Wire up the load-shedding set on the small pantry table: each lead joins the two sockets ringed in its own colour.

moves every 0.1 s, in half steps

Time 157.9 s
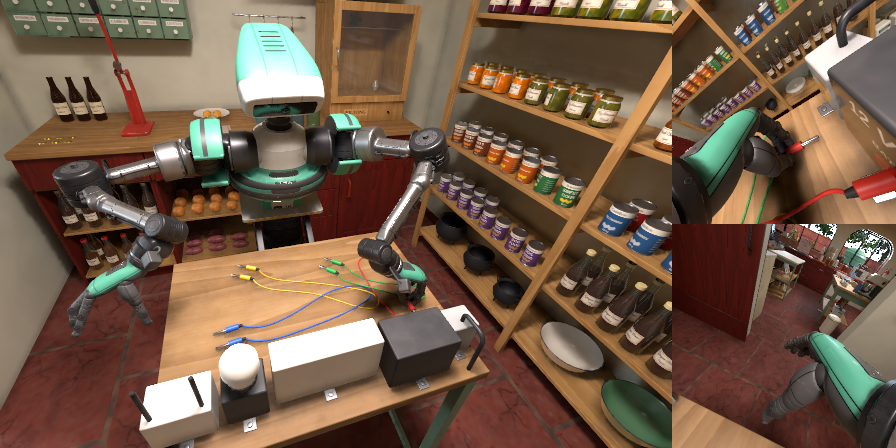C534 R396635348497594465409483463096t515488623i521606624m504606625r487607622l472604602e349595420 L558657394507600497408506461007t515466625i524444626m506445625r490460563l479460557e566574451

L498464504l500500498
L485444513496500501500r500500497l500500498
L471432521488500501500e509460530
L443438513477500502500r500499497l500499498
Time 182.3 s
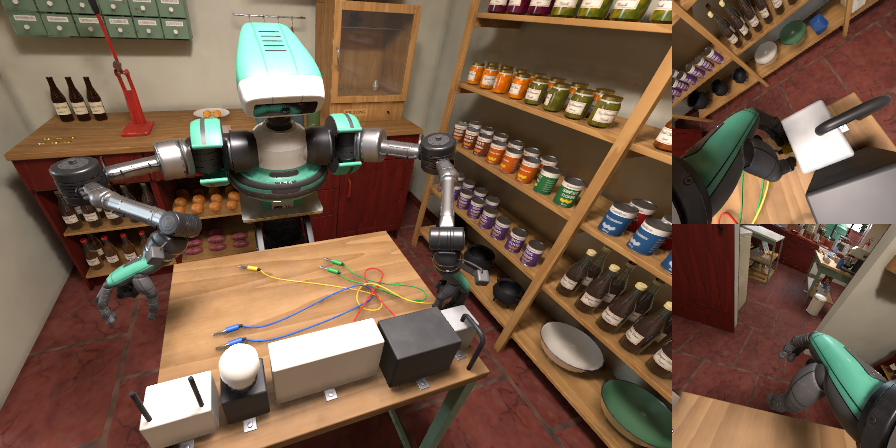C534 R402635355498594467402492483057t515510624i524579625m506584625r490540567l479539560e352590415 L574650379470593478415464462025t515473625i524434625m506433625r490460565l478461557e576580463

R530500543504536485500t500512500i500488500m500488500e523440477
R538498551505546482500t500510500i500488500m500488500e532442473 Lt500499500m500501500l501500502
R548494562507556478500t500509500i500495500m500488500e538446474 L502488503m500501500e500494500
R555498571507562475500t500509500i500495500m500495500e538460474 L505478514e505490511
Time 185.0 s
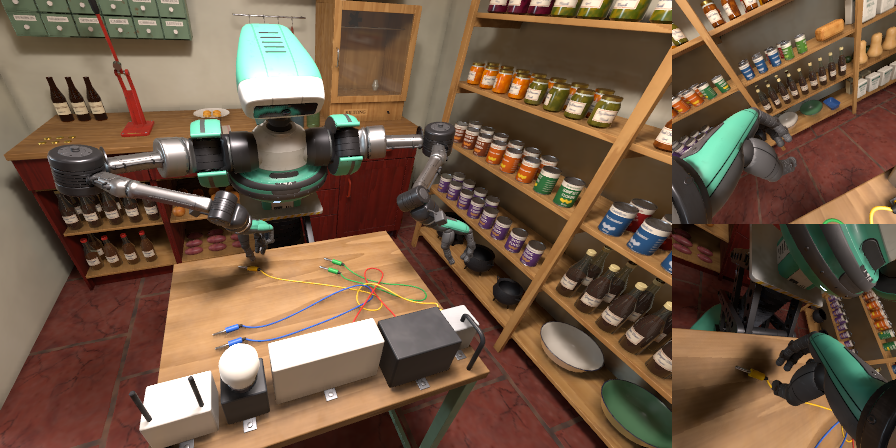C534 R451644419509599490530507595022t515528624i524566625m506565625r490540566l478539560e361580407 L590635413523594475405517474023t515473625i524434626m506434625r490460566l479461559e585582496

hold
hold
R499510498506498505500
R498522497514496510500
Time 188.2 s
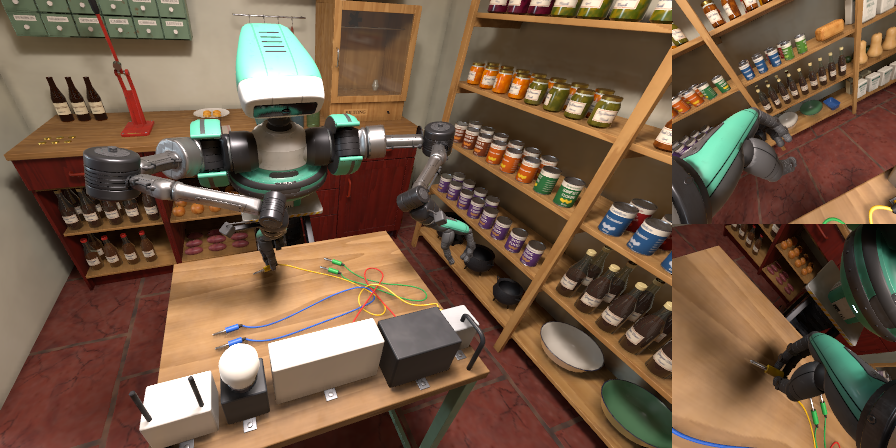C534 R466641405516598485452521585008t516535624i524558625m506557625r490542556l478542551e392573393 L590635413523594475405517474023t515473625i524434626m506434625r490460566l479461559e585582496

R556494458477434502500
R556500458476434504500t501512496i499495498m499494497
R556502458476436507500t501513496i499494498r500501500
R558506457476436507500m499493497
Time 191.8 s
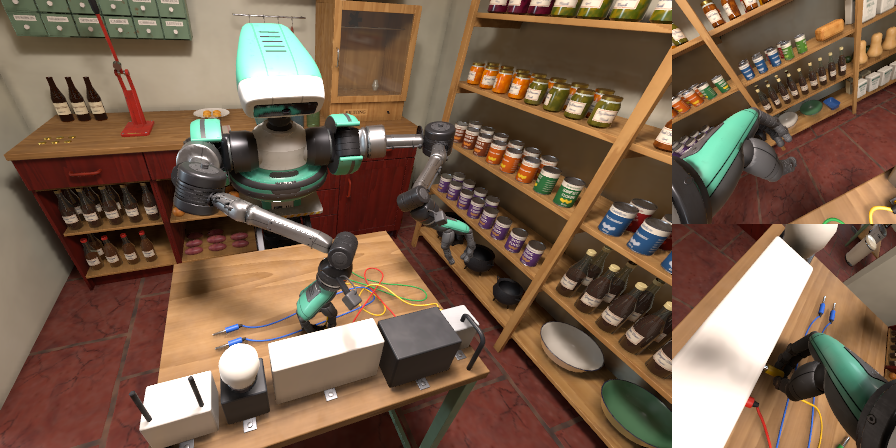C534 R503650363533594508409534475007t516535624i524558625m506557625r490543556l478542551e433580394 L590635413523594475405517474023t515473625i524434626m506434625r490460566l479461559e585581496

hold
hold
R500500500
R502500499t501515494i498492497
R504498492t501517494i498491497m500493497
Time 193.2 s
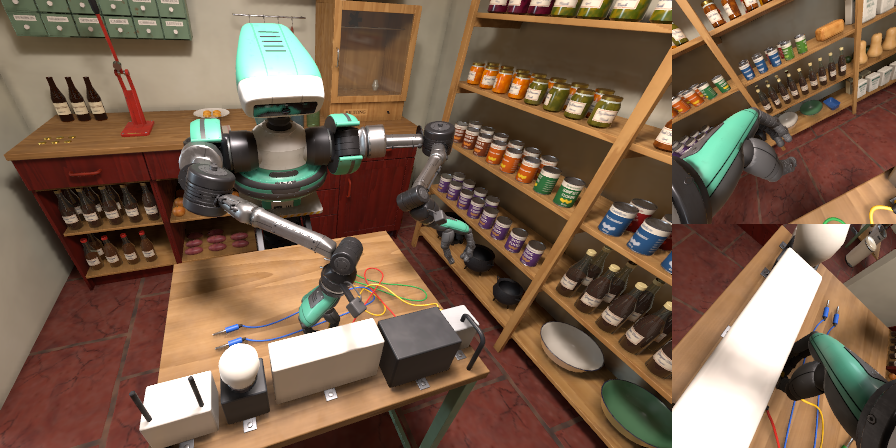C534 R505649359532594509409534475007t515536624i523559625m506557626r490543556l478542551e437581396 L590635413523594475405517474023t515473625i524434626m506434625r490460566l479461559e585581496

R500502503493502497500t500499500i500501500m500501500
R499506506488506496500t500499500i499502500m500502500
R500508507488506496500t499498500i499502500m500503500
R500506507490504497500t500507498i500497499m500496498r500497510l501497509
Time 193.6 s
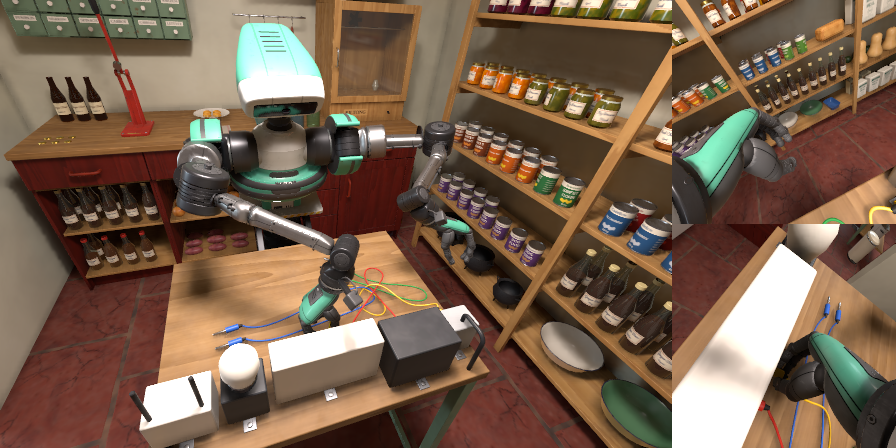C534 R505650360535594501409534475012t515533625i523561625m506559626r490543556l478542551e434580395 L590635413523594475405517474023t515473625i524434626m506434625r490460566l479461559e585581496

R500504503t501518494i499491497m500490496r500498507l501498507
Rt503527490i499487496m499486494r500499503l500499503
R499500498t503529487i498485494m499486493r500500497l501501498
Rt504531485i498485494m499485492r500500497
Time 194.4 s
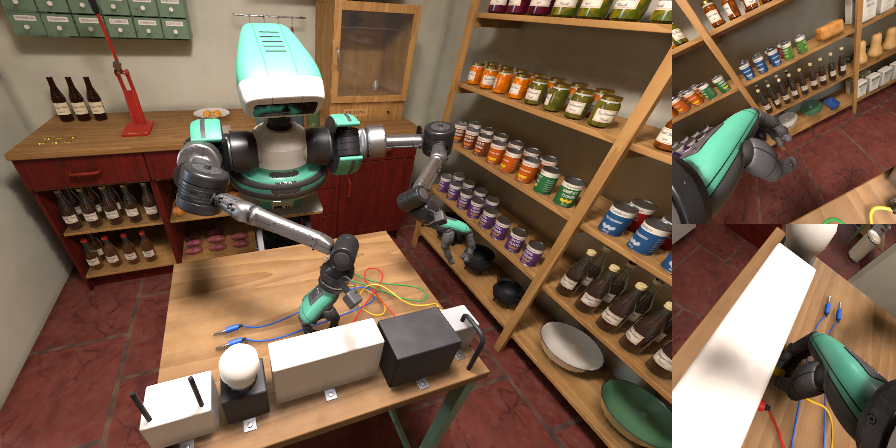C534 R505651359535594500409534475006t513537624i524559625m503557625r490541558l479540553e434580395 L590635413523594475405517474023t515473625i524434626m506434625r490460566l479461559e585581496

R509498484t506536481i497482492m500482490r500501498l500501498
R510496479t508539478i496480491m502480489
R510496473t508540477i497478491m499479488r500501499l500501499
R512498475499500498500
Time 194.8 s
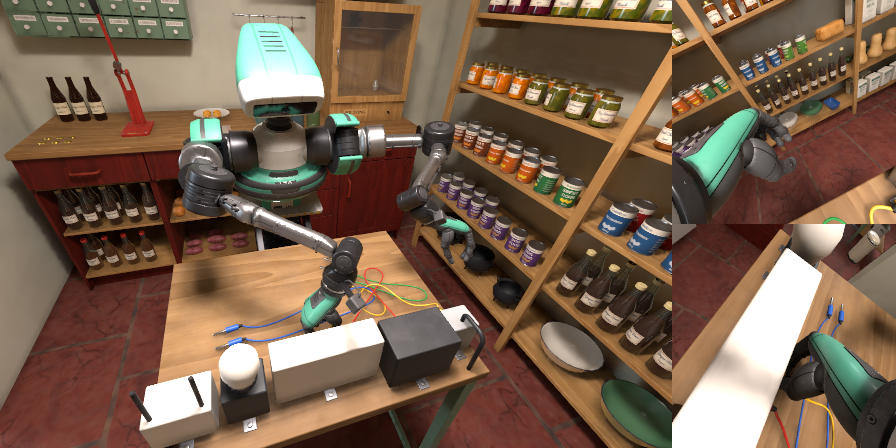C534 R506650357535594500409534476006t513538624i518559625m506557625r490542556l478541551e436581396 L590634413523594475405517474023t515473625i524434626m506434625r490460566l479461559e585581496

R506498481i502478490
hold
hold
R505498487
Rt509538479i504478491
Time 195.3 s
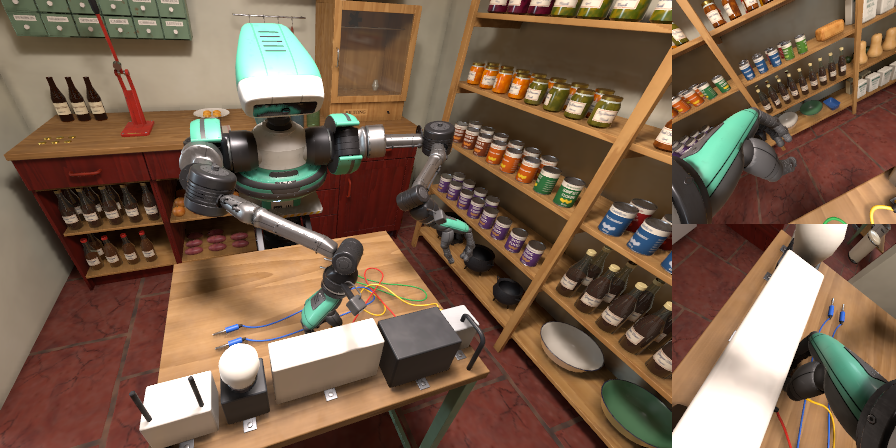C534 R507650356535594500409534476006t512538623i517560625m504557625r490543556l478541551e437582396 L590634413523594474405517474023t515473625i524434626m506434625r490460566l479461559e585581496

R501500492t508535482i504480492m500481490
R496502498t507533483i502481492m500482490
R497500502t506532484i495482493m499482491
R496500505t505532485i496483493m497483491
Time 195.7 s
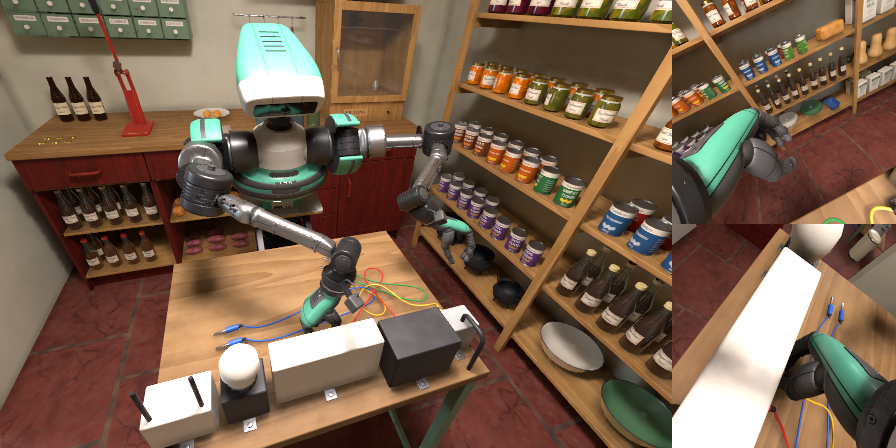C534 R506651357535594500409534476006t515537624i525559625m509557625r490543556l478541551e435581395 L590635413523594475405517474023t515473625i524434626m506434625r490460566l479461559e585581496

R496500505t504531486m496484492
Rt503528488i497485494m497485493r499501499
R498500504500500500500t504529487i496485494m500485492
Rt503531486i495484494m498484492
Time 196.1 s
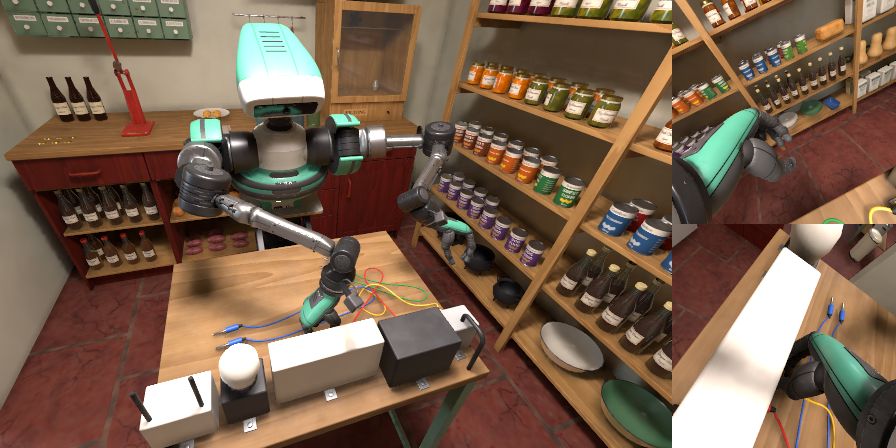C534 R506651357536593499409534476006t515537624i525559625m508556626r490543556l478542551e435581395 L590635413523594475405517474023t515473625i524434626m506434625r490460566l479461559e585581496

R498500504t503530486
hold
Rt502527488i497486494m495486493
R500498500t501519492i498491496m496491495r500499502l500499501
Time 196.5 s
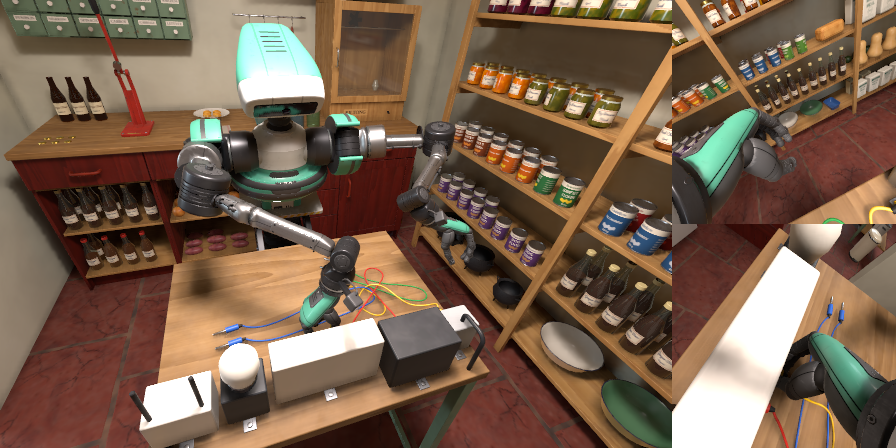C534 R506651358536593499409534476006t516537624i523559626m508556626r490543556l478542551e434581395 L590635413523594475405517474023t515473625i524434626m506434625r490460566l479461559e585581496

Rt499504498i500500499m498500498r500499503l501499503
Rt499493500i500506500m500509499r500498508l501498507
R498500501t499491500i500507500m500510499r500499505l501499505
Rt499490500i500506500m499509500
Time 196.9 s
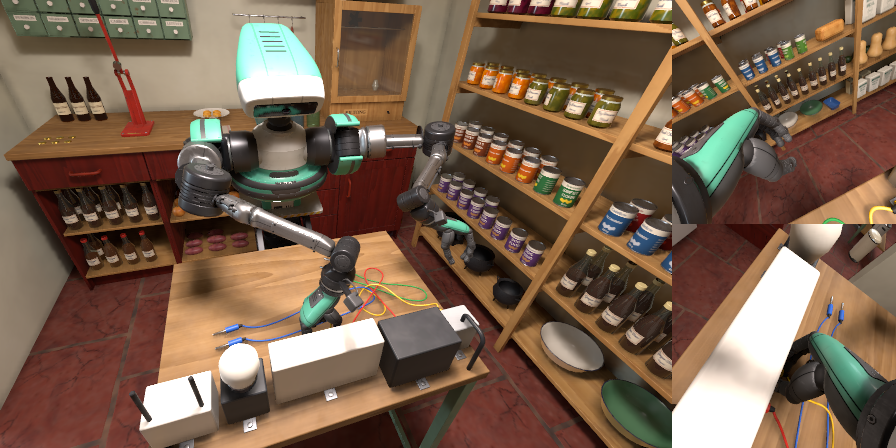C534 R506651358535594499409534476020t515530624i523565625m507565625r490541562l479539557e435581395 L590635413523594475405517474023t515473625i524434626m506434625r490460566l479461559e585581496

R498496501t500495500i500503500m499503500r500500502l500500502
R493484505t500499500i501500500
R486472512i500499500m500499500r500500502l500500502
R476460522500504500500r500500502
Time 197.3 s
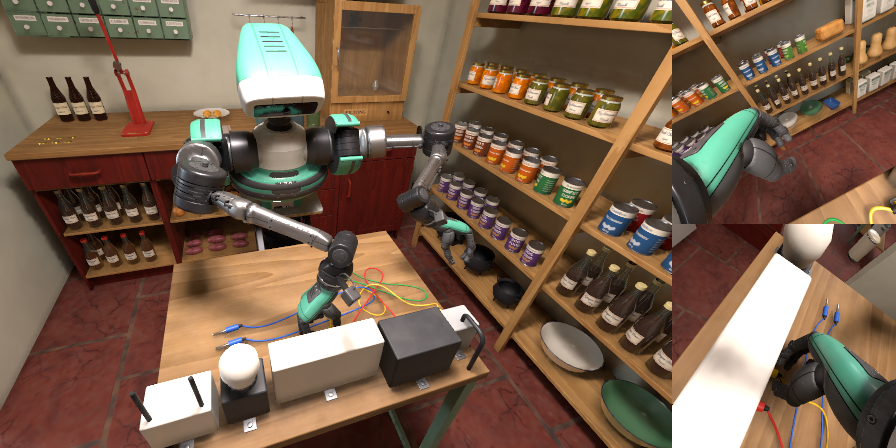C534 R504647359535593499409534476024t515527624i524566625m506566625r490541564l478539559e432579395 L590635413523594475405517474023t515473625i524434626m506434625r490460566l479461559e585581496

R467454533501508502500
R459452546505516504500r500499501
R452458553506524505500
R442466546507540507500e459474497
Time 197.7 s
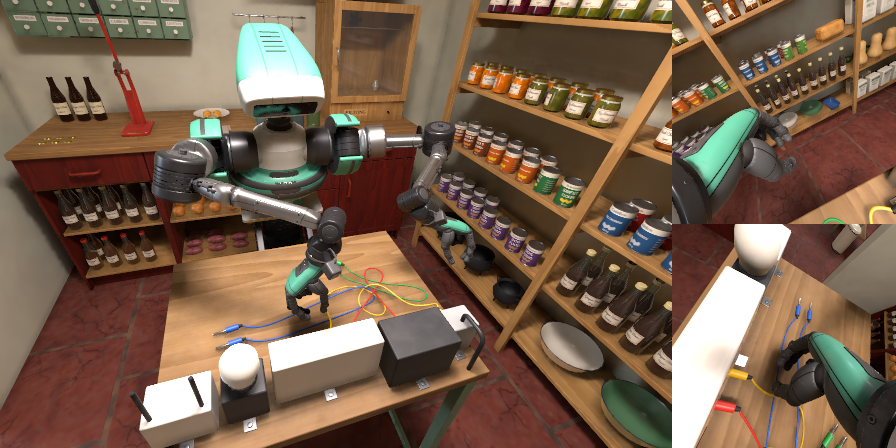C534 R495638368533594496406532489023t515527624i524566625m507566625r490540566l478539559e424572393 L590635413523594475405517474023t515473625i524434626m506434625r490460566l479461559e585581496

R434476531507552507500e461482496
R433488513507562507500e465492495
R436500499505566507500
R438506488503568505500
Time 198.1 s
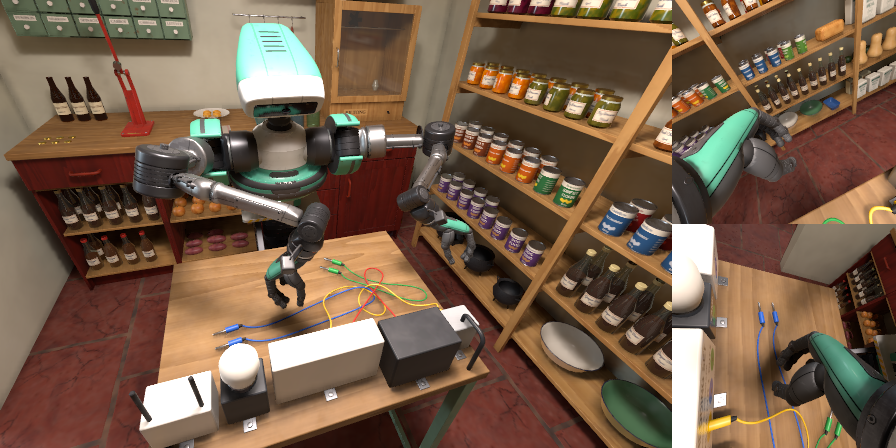C534 R482636370525596487409528531023t515528624i523566625m507566625r490540566l478539559e416570393 L590635413523594475405517474023t515473625i524434626m506434625r490460566l479461559e585581496

R438512485505568504500
R439516482504566502500
R439520482506566501500
R440524484507566500500
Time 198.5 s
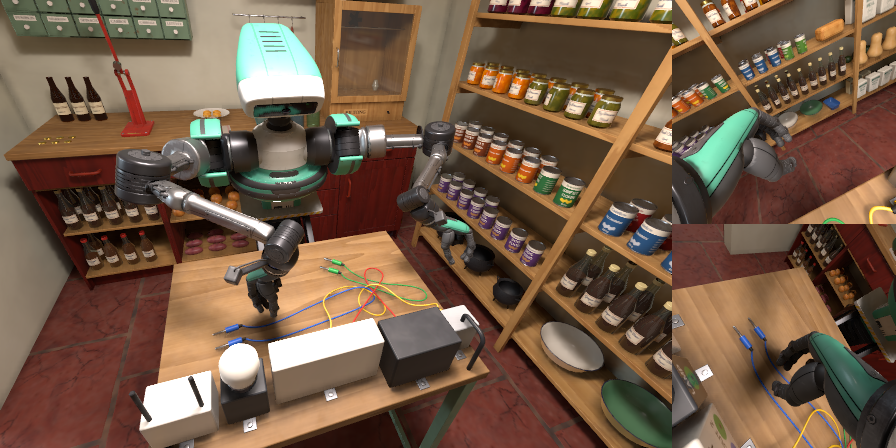C534 R469640366516597480433525570023t515528624i523566625m507566625r490540566l478539559e407573391 L590635413523594475405517474023t515473625i524434626m506434625r490460566l479461559e585581496

R441524482508564501500
R450526484507556503500
R456524487506546501500e468510500
R469518490504534499500
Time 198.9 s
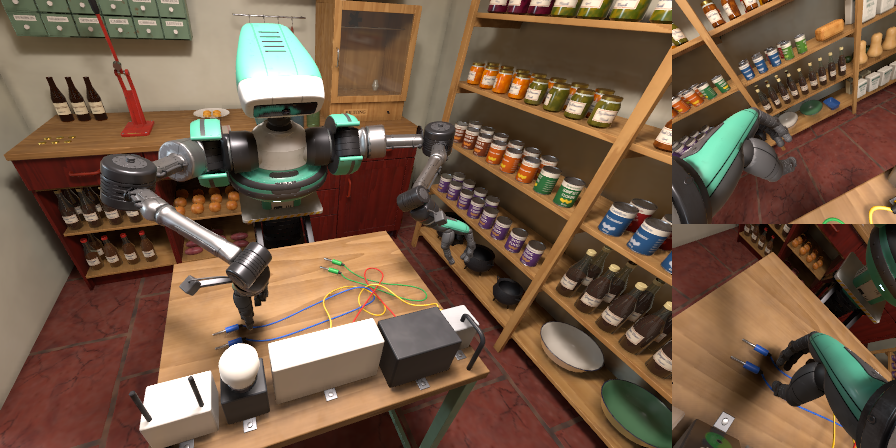C534 R459645363507598480464521591023t515528624i523566625m507566625r490540566l478539559e398576391 L590635413523594475405517474023t515473625i524434626m506434625r490460566l479461559e585581496

R479510495503524500500
R490504497
hold
R500500500500500500500
hold
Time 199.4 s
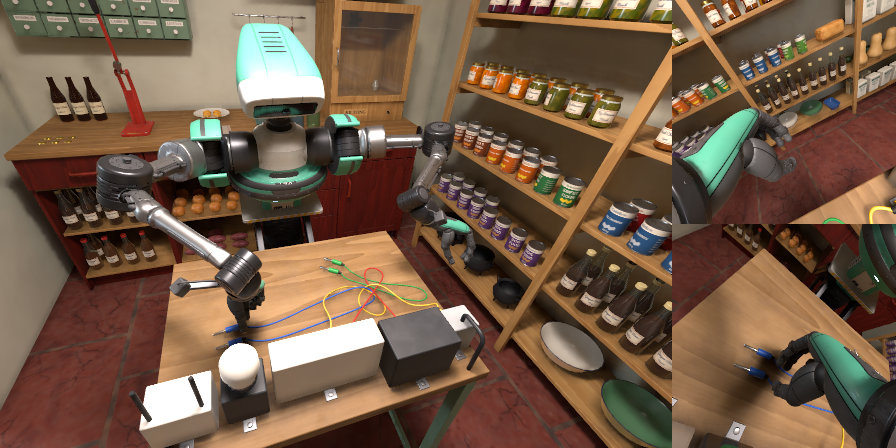C534 R457646362506598481470520593023t515528624i523566625m507566625r490540566l478539559e396577391 L590635413523594475405517474023t515473625i524434626m506434625r490460566l479461559e585582496

R500500500503500500500
R498506494510500503500
R495516489519500509500
R493528483528498515500
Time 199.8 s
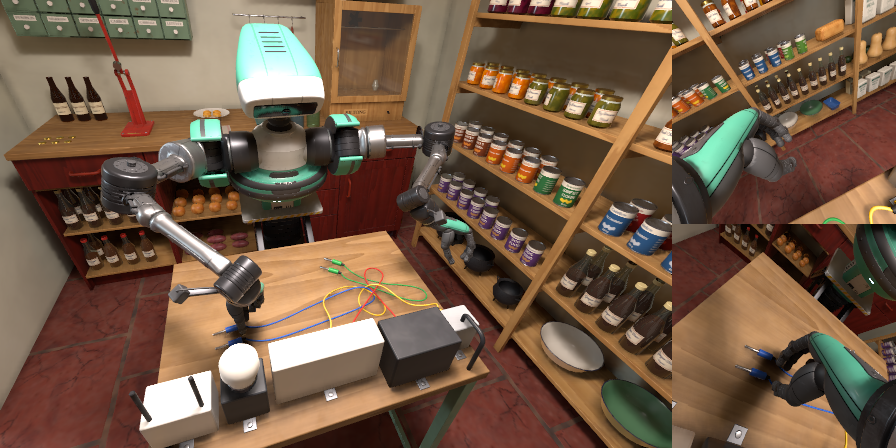C534 R456647361503599487470513595023t515528624i523566625m507566625r490540566l478539559e399579391 L590635413523594475405517474023t515473625i524434626m506434625r490460566l479461559e585582496

R492536479533498519500
R493538483526498513500
R494536492516500509500t500502500i500498500m500498500
R496530498t500504500i500495500m500496500
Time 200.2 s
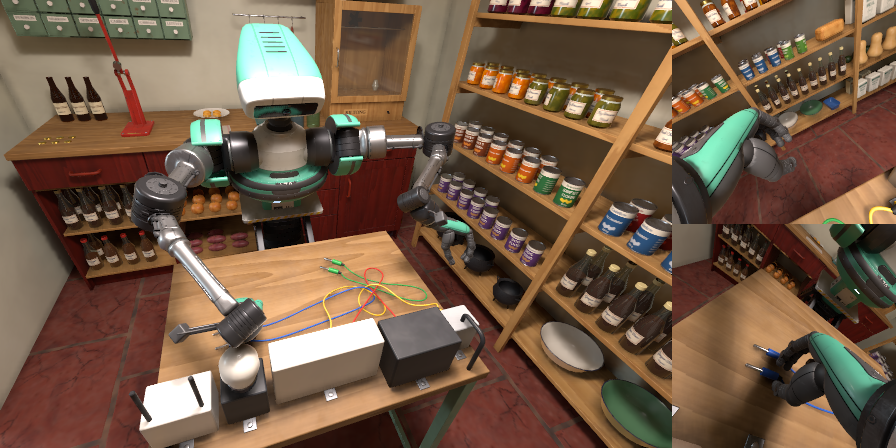C534 R454654359494600506469493595023t515528624i523565625m507566625r490540566l478539559e412588389 L590635413523594475405517474023t515473625i524434626m506434625r490460566l479461559e585582496

R499528498
R498526494t500504500i500495500m500496500
R497522492t500503500i500495500m500496500
Rt500503500i500495500m500496500
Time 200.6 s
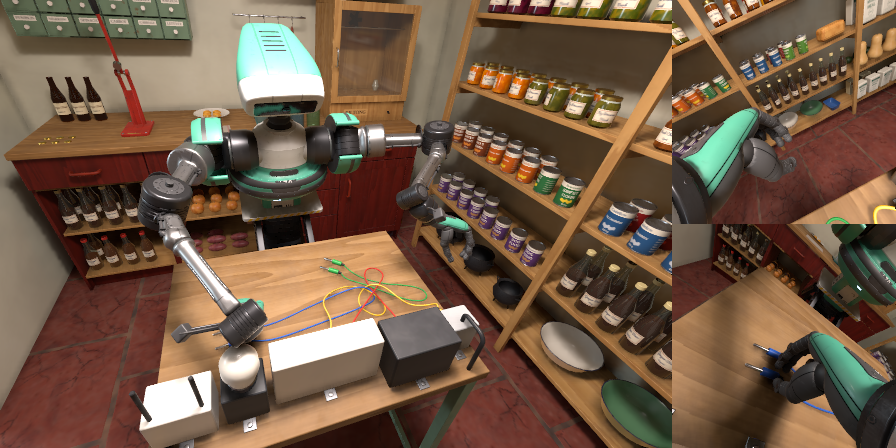C534 R455656360494600504469494595013t515532624i524559625m507561625r490540566l478539559e413589390 L590634414523594474405517474023t515473625i524434626m506434625r490460566l479461559e585581496

Rt500503500i500495500m500496500
Rt500503500i500495500m500496500
Rt500503500i500495500m500496500
Rt500504500i500495499m500496500
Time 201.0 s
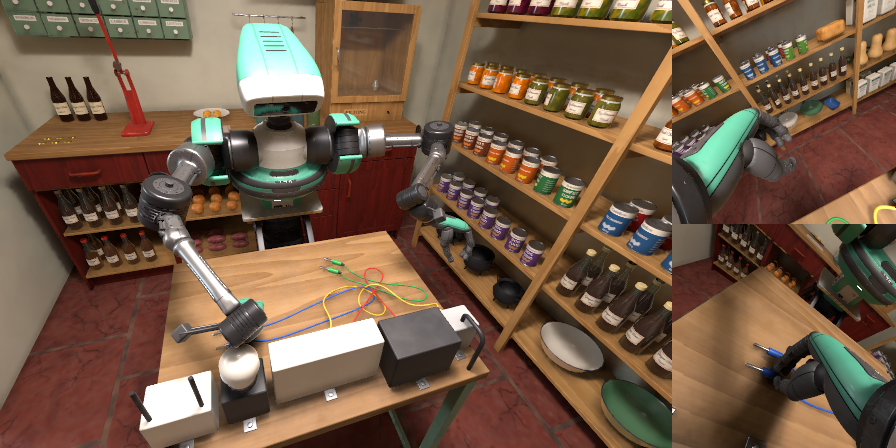C534 R455656360494600504469494595004t515536624i524553626m507556625r490540566l478539559e413589389 L590634414523594474405517474023t515473625i524434626m506434625r490460566l479461559e585582496

Rt500504500i500497499m500495500
Rt500499500i500499500m499500500
Rt500505498i499497499m500499499
R497516495i499497499r500500499l501500499
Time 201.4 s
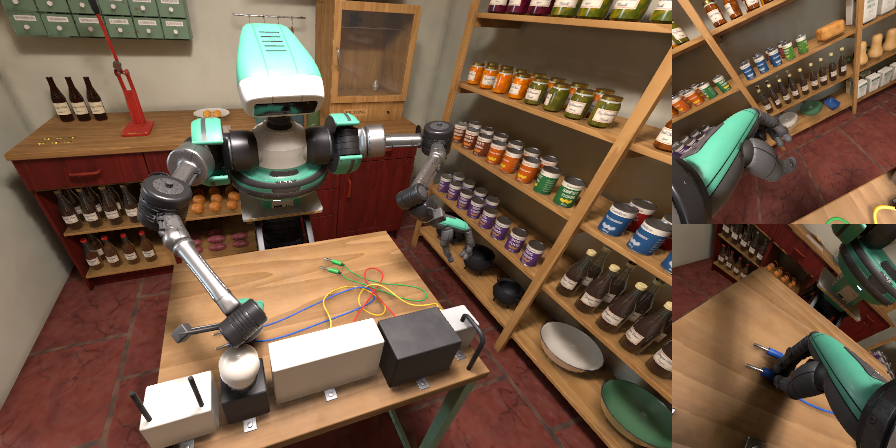C534 R455656360494600504469494595000t515537624i524551625m506553625r490540566l478539559e413589389 L590634414523594474405517474023t515473625i524434626m506434625r490460566l479461559e585582496

R494504499500500500500t500502500i500499500m500499500l500500499
R493490505496500498500t500498501i500502500m500500501r500500501l500500501
R493472515488498494500t500496501i500503500m500502501r500500501l500500501
R491462533481498491500t500496501i500503500
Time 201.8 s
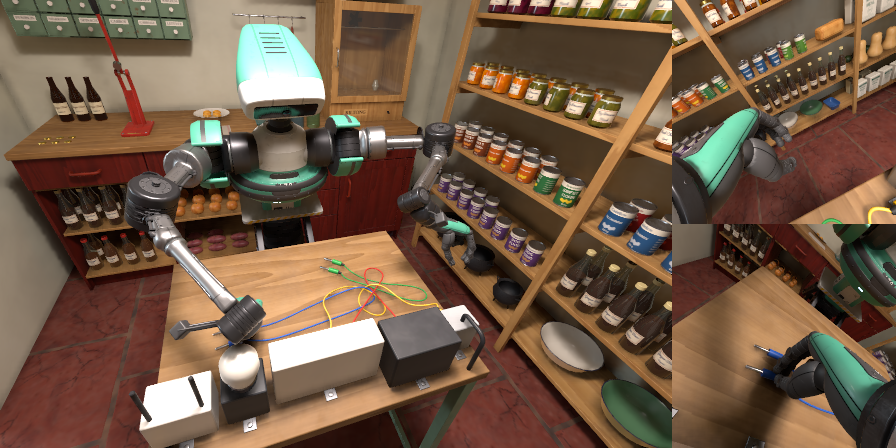C534 R454655360495600502469496595000t515538624i524551625m506553625r490540566l478539559e407585389 L590635412523594475405517474023t515473625i524434626m506434625r490460566l479461559e585582496

R490458548476498487500t500492500i500510500m500509500
R491466553476498487500t500490500i500513500m500512500
R494478543482498488500t500493500
R497486531487498492500e459476514
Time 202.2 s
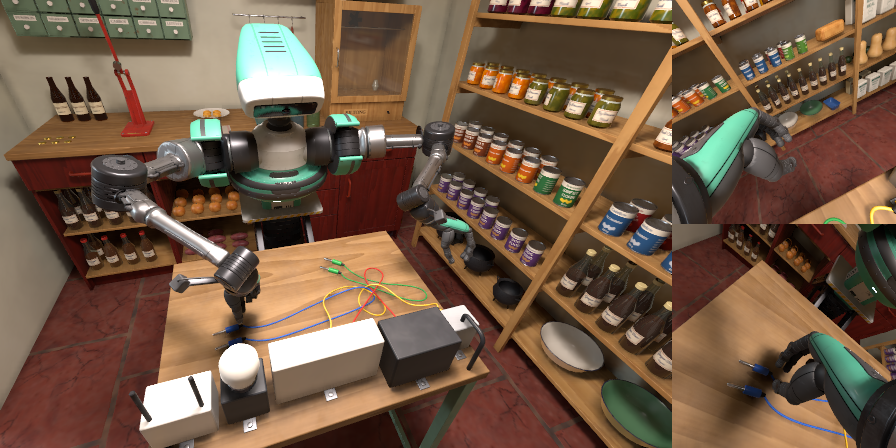C534 R452647369504599484468516593021t515528624i524564625m506564625r490540566l478539559e391578392 L590634413523594475405517474023t515473625i524434626m506434625r490460566l479461559e585582496

R498494518
hold
R498502501500500500500
hold
hold
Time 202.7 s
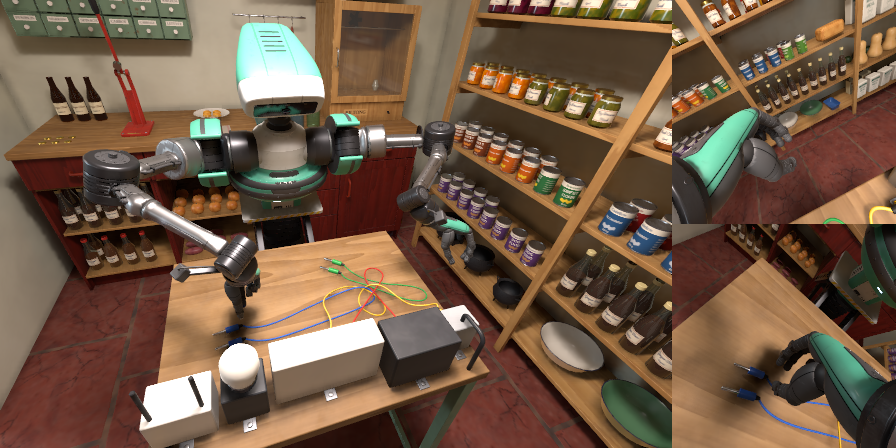C534 R452646371506598481467520592023t515528624i524566625m506566625r490540566l478539559e388576393 L590635413523594475405517474023t515473625i524434626m506434625r490460566l479461559e585581496

R497508495511502505500
R495518489519502509500
R492530481528502515500
R491538477531500517500
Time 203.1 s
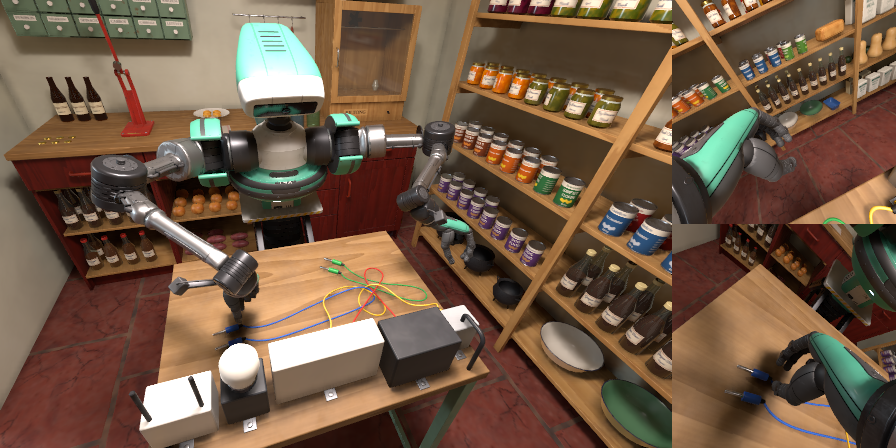C534 R451648370502599489468511594023t515528624i524566625m506566625r490540566l478539559e394579392 L590635413523594475405517474023t515473625i524434626m506434625r490460566l479461559e585581496

R493540483528500515500
R496536491516500509500t500504500i500498500m500497500
R498530497505500504500t500506500i500496500m500495500
R497522500m500495500
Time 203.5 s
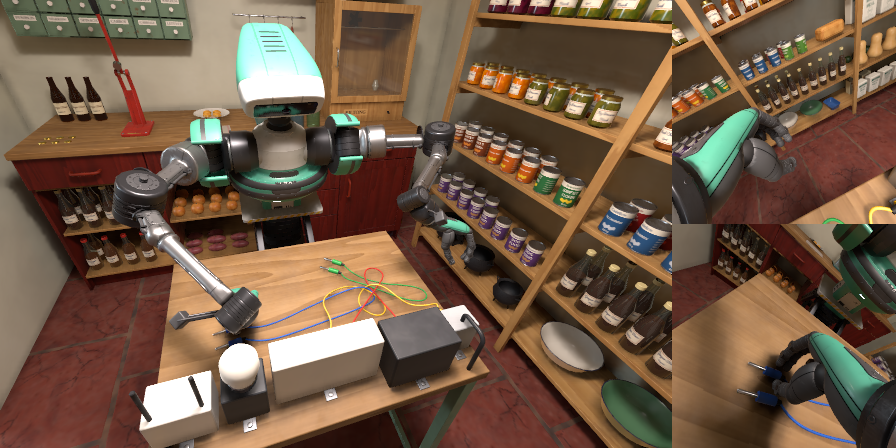C534 R450656368493600506468492594018t515531624i524564625m506564625r490540566l478539559e402585390 L590635413523594475405517474023t515473625i524434626m506434625r490460566l479461559e585581496

R498512501t500505500i500496500m500495500
Rt500505500i500496500m500495500
Ri500496500m500495500
Rt500506500i500496500m500497500
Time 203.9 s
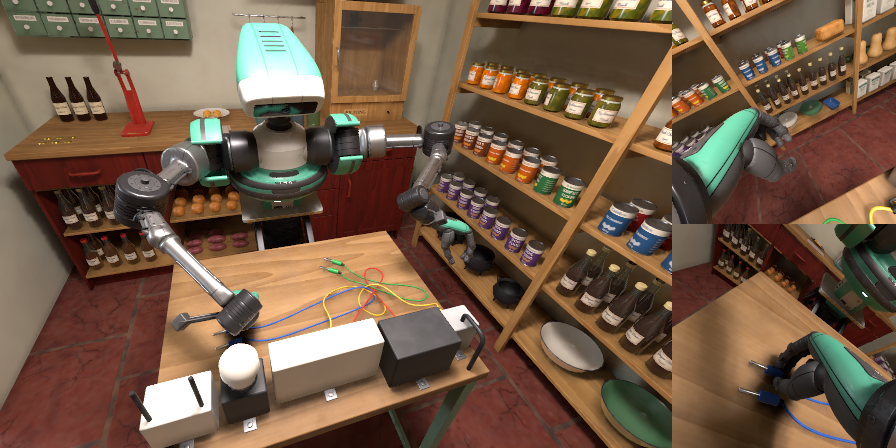C534 R450657367493600506468492594010t515534625i524559625m507558626r490540566l478539559e402586390 L590635413523594475405517474023t515473625i524434626m506434625r490460566l479461559e585581496

Rt500502499i500499500m500499499
R498506501t501508497i500498499m500497498r500500499
Rt501513495i499496498m499494497r500500497l501500498
Rt502517494i499494498m499492497
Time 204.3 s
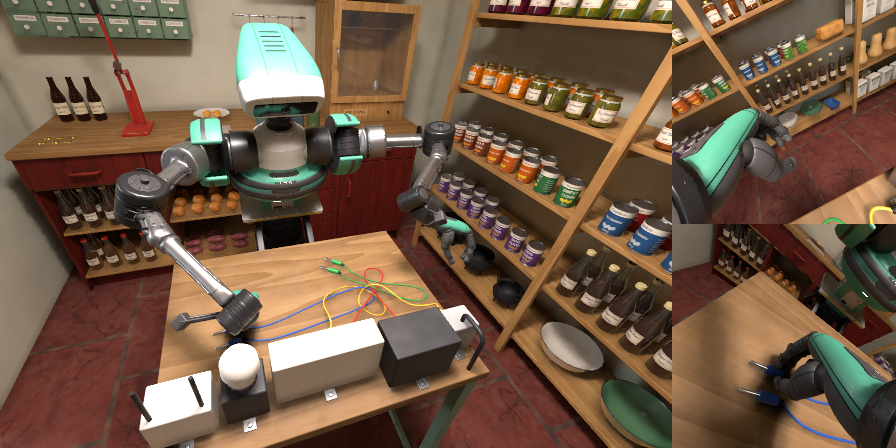C534 R450657368493600505468492594008t515535624i524559625m507558625r490540565l478539559e402586390 L590635413523594475405517474023t515473625i524434626m506434625r490460566l479461559e585581496

Rt501515495r500500497l501501497
Rr500500497
R498500501m500493497l501500498
R500486500r500500497l500500498
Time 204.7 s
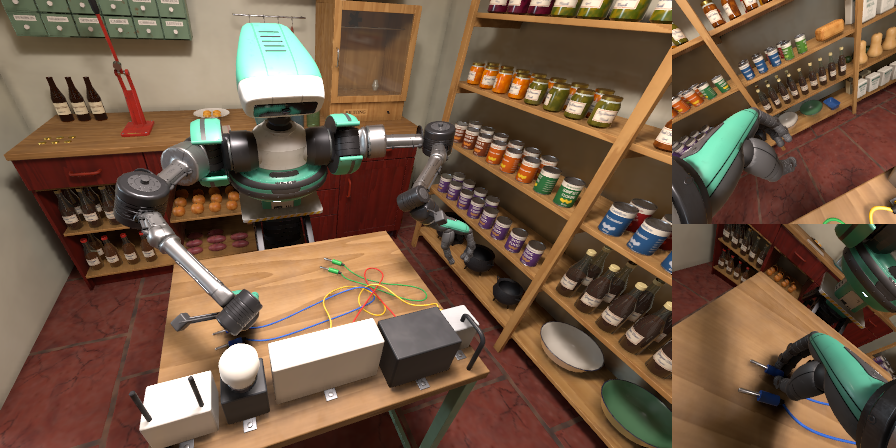C534 R450657368493600506468492594007t515536624i524558625m506557625r490540562l479540556e402586390 L590635413523594475405517474023t515473625i524434626m506434625r490460566l479461559e585581496

R501468502499498498500
R512454506493484493500r500501497l500500498
R522450511484468487500
R535452515476452483500r500501497l500501498
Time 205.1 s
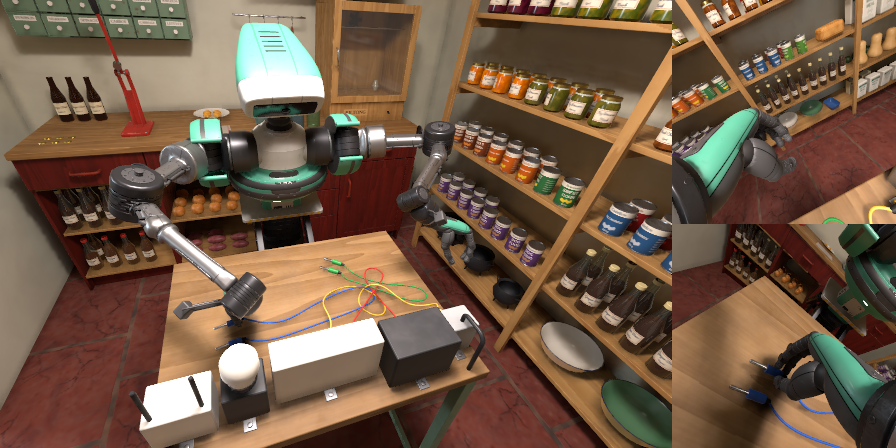C534 R451651368496600502461497592007t515536624i524559625m507557625r490541559l479540554e400581390 L590635413523594475405517474023t515473625i524434626m506434625r490460566l479461559e585581496

R539460517472444481500
R544468518469440483500e499456508
R547476518469438487500r500501499l500501498
R551484518472436495500
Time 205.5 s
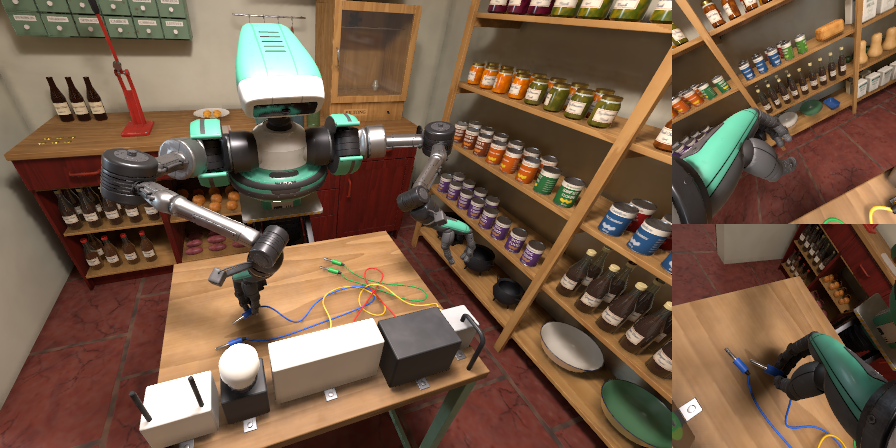C534 R461643371513597481426522564007t515536624i524559625m507557625r490541557l478541552e400573392 L590635413523594475405517474023t515473625i524434626m506434625r490460566l479461559e585581496

R554492518474434498500
R559498518478434503500
R561504518480434507500
R564510514485434510500
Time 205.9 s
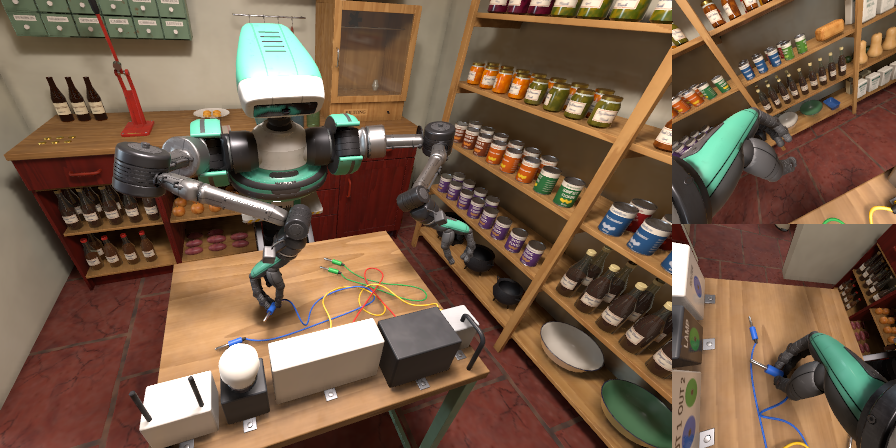C534 R473642374523594474406528519007t515536624i524559625m507557625r490542556l478542551e408569392 L590635413523594475405517474023t515473625i524434626m506434625r490460566l479461559e585581496

R563514507491434509500
R556520490505444504500
R548524471520456498500
R532524455533472494500
